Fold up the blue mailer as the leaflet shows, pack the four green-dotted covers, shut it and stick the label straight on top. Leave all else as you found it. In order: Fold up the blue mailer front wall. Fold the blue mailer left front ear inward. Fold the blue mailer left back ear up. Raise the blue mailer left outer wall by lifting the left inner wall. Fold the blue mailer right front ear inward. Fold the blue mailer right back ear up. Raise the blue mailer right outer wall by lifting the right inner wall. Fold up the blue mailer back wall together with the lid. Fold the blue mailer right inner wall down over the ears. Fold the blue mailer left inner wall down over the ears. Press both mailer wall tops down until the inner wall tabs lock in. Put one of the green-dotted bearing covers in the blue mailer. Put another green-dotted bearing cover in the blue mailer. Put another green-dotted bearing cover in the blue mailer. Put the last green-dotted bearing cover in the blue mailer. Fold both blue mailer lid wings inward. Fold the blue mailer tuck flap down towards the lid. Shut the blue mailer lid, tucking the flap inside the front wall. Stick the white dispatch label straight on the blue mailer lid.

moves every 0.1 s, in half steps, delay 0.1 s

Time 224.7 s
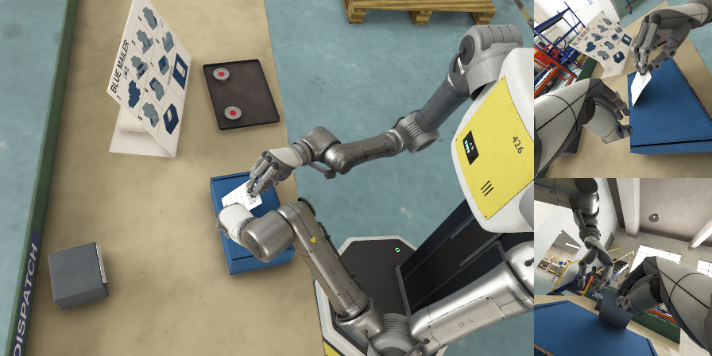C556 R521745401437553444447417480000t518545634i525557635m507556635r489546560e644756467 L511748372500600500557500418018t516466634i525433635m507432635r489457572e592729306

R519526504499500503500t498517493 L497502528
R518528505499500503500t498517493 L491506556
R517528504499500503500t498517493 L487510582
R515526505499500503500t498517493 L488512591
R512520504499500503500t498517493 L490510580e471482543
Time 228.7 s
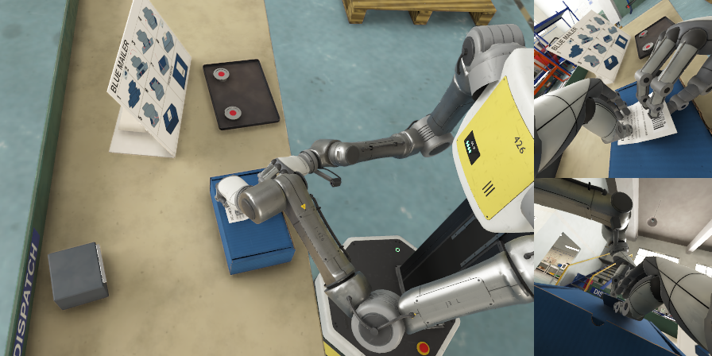C556 R528755403435551443450415481014t516535634i526565635m507566635r489543571e654756465 L509759398499600501558501418018t516466634i526432636m507432635r489457572e585726318

R506500501e487500494
R508500502e488498496 Li500499500
R512500504e493498497
R517498504e497498499
R525498505e504496500 Lt499503501
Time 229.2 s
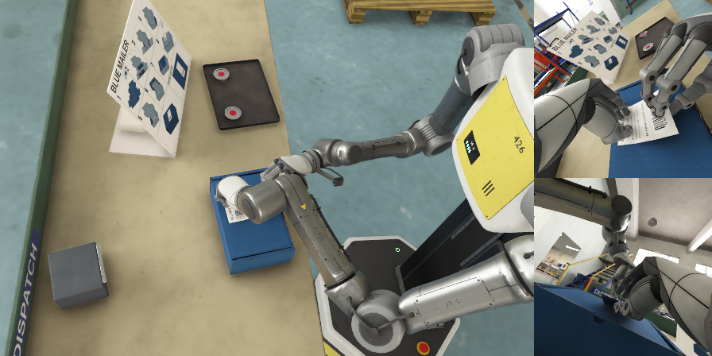C556 R530755404435551443450415481014t516535634i526565635m507566635r489543571e656756465 L509759398499600501558501418019t516467634i526432635m507432635r489457572e585726318

R531496508e513494501 Lt500496500i499503500m500501500r500500499
R540498510e521492503 Lt501490497i499506498m500505498r500500497
R544498510e525492503 Lt501485496i499508498m500507498r500500497
R543504511502502499500e526492500 Lt501489497i499507498r500500497
R536508508507508496500e522490500 Lt498509503i500499501m500496502r500500502
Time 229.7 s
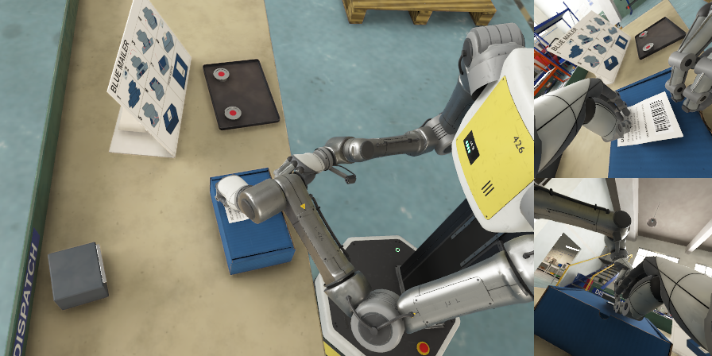C556 R539755406435551444450416481014t516535634i526565635m507566635r489543571e665754466 L509759399499600501558501418004t518455631i525434634m507438633r489457569e585726318

R527516502512514490500e512490504
R521520496517520486500e504494509 Li501497501
R521526491521524484500e499496517 Lt499508501i501498501m500496501
R530532476526526481500e495496525 Lt499508501
R540542462529528479500e492496529 Lt498509501
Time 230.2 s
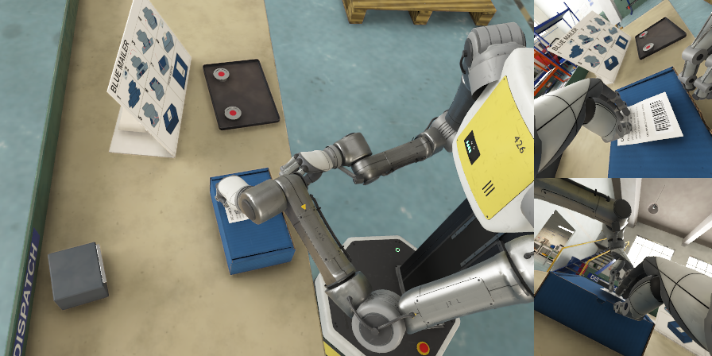C556 R542759411434563458439423480014t516535634i526565635m506566635r489543571e670752469 L509759398499600501558502418013t516463633i526433635m507434634r489457571e585726318

R535540470529532482500e489498519 Lt499507501m500497501
R514522489518524491500e487502501 Lt499507502m500497502
R497516495510512493500 Lt499506502
R487516494e477506501 Lm501497502
R482512495e472506508 Lt499506502
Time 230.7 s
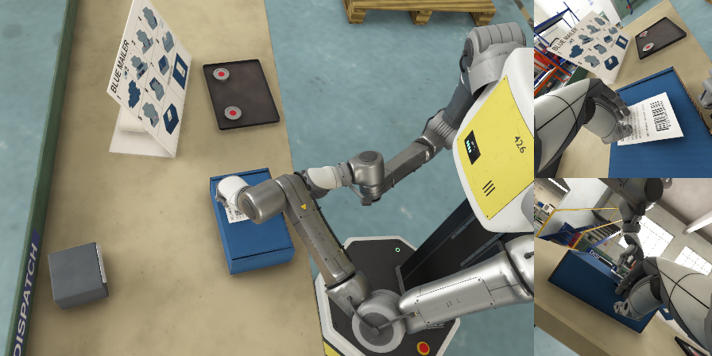C556 R547767407438576483426435481014t516535634i526565635m506566635r489543571e668752471 L509759398499600501558501418017t516466634i526432635m507432635r489457571e585726318

Re481504507 Lt499507502
hold
Rm501503502
R496506500501500497500m501504502
Lt499508502
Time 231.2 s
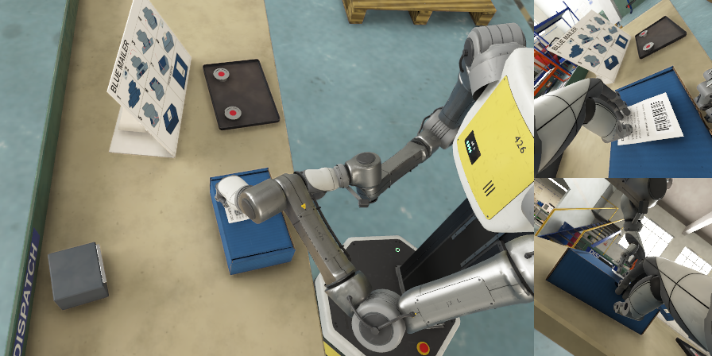C556 R546768407437576483427435480013t516535634i526565635m507563634r489543571e665753471 L509759398499600500558501418017t516465634i526432636m507432635r489457571e585726318

Rm500504502
Rm500505502 L505518497t498509501
L507514496m500498501
Rm500505502 L512510497
L525510503
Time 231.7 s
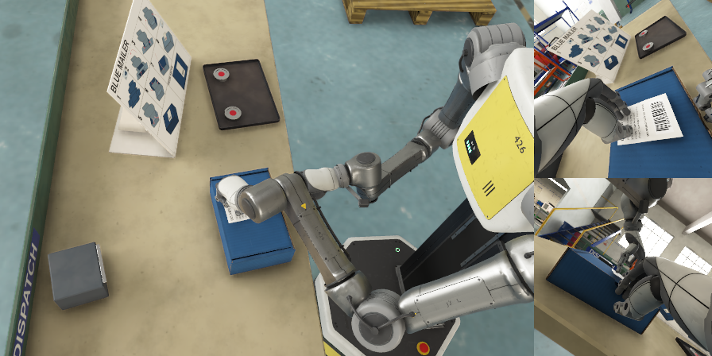C556 R546768407437576483427435480013t516535634i526565635m507564635r489543571e665753472 L510759398499600500558501418021t515468635i526432636m507432635r489457571e585726318

Rm500506503 L536510508
L544510510t499503501i500501500m500499501
L548510512t500502501
Rm500506502 L546510513t500500501
Rm500506502 L546510513t500499500
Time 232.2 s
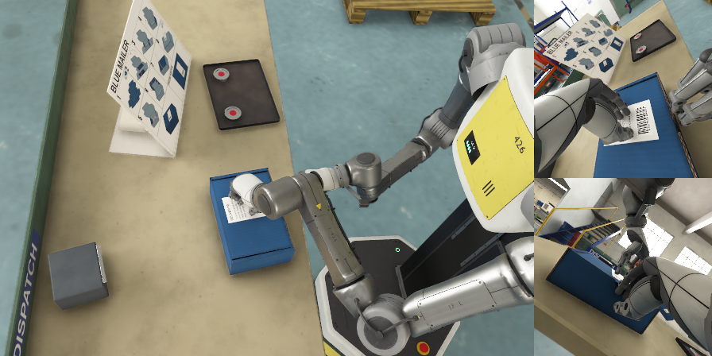C556 R546768407437576483427435480013t516535634i526565635m507565635r489543571e665753472 L519759400499600500558500418024t515472635i526432636m507431636r489457571e589730317

L545510511t500498499
Rm500507502 L545510511t500498499m500499500
L540508510t500498499m500499500
L531508508t500498500m500500501
Lt500498500
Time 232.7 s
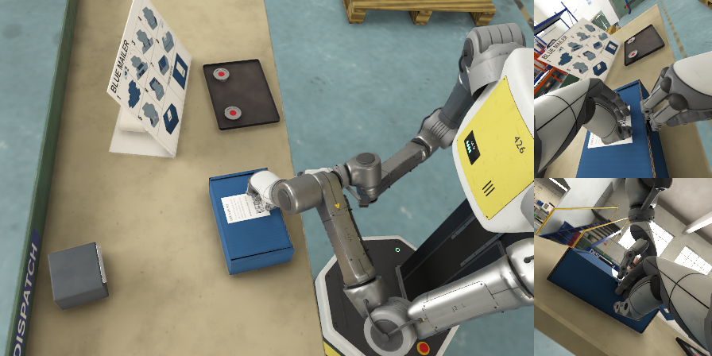C556 R545768407437576483427435480014t516535634i526565635m507566636r489543571e665753472 L529760404499600500558501418020t515468634i526433636m507432635r489457571e595734317

L507506500i500499500m500500501
Rm501505501
hold
R500500500t500498500i500503500m501508501 L503500498t500502500i500498500m501496501
R510494505t499494500i500506500m500512501 L504488495t499506500i500495500m501492501
R519482511502498499500t499491500i500509500m500516501 L502470492t499508500i500492500m501487501
R525470517500496500500t498490500i500511501m500512500 L504452488t498510500i500490500m500489500
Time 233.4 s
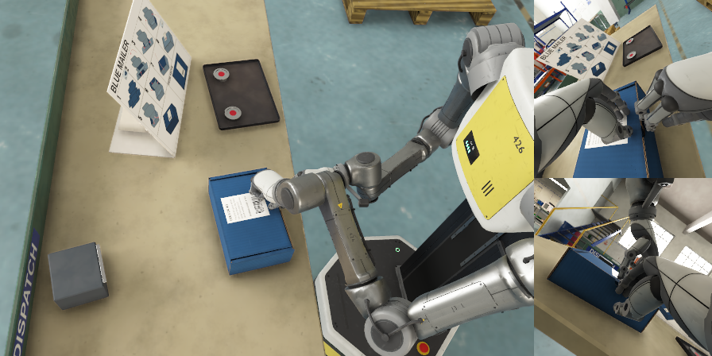C556 R546768407438576483426435480021t516533634i526568635m507573636r489543571e665753472 L531759404500600500558500418024t515469635i526430636m507429636r489457571e595735317

R521458525500492500500t498491500i500510500m500505499 L509446477i500492500m500493499
R508440535500488500500m500499499 L516450459i500495500m499498499
R498424544500484500500 L522454443
R493418548500482500500e431452621 L527454428
R493422545500484500500e434446612 L528456425
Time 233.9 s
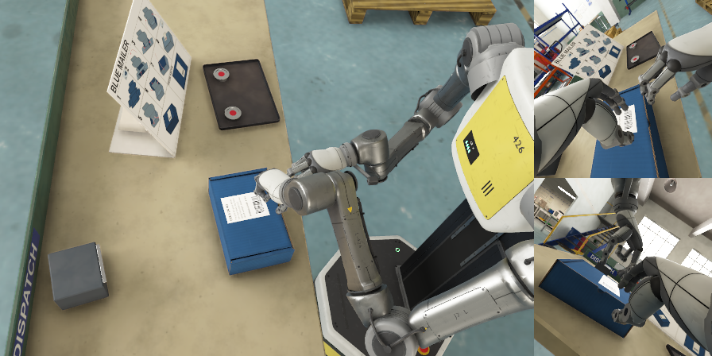C556 R549755415440577478428436474044t514521634i526581635m507582635r489543571e661747491 L533746395500600500558500418044t514479635i526419636m507419635r489457571e594732310

R497440533500488500500 L522464443
R500462519 L515476464
R501484509500498500500 L508490483
hold
L502500499
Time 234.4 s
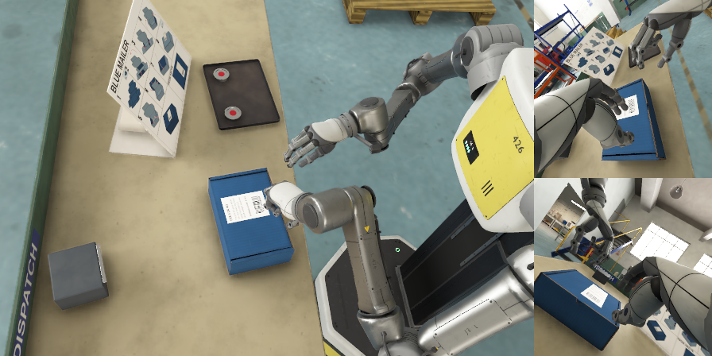C556 R548741423442577472431436467044t514521634i526581635m507581635r489543571e650737510 L538739383500600500558500418044t514479635i526419636m506419635r489457571e597730300

hold
hold
hold
hold
hold
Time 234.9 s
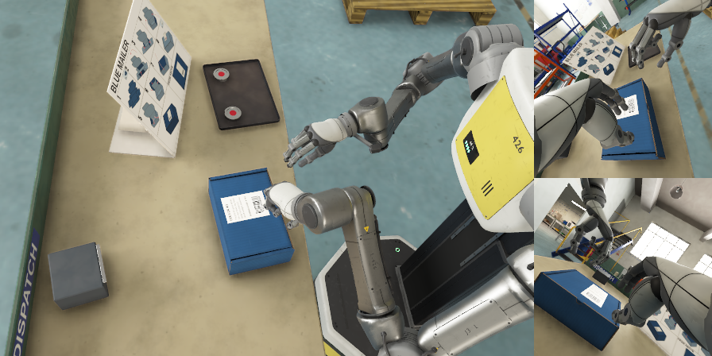C556 R548741423442577472431436467044t514521634i526581635m507581635r489543571e650737510 L538739383500600500558500418044t514479635i526419636m506419635r489457571e597730300

hold
hold
hold
hold
hold
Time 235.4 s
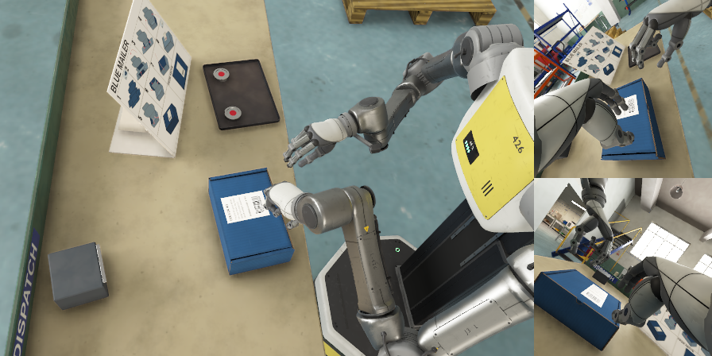C556 R548741423442577472431436467044t514521634i526581635m507581635r489543571e650737510 L538739383500600500558500418044t514479635i526419636m506419635r489457571e596730300

done
